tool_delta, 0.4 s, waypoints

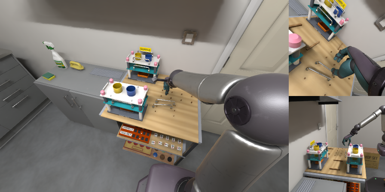R 140 525 511, 0 100 3, 7 -3 100, 29, tips 15 25 124, 24 69 126, 6 69 125, -10 40 66, -22 39 60. Base. Camera 1517, 0 75 66, 100 0 0

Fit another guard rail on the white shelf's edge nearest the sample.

R488507583500498511501t500500500i500500500m500500500r500500500l501499499
